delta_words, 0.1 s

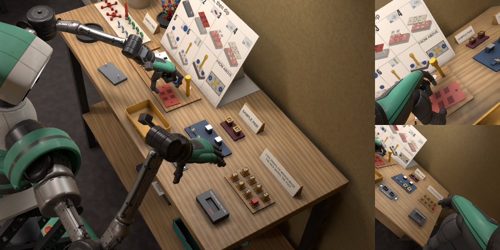R 32 1030 770, 0 100 0, 79 0 61, 96, tips 15 -12 123, 21 106 124, 4 106 125, -13 107 122, -28 104 102. L -56 1256 1292, 6 99 -16, -92 -1 -40, 41, tips 15 -9 117, 15 -85 118, 6 -44 74, -10 -40 66, -22 -40 60. Base. Camera 1292, 1 75 67, 100 -1 0

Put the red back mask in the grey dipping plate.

R right 0 L down 6 near 2 tipaway 0t500500500i500500500m500500499r500499500l500500500 B500500500
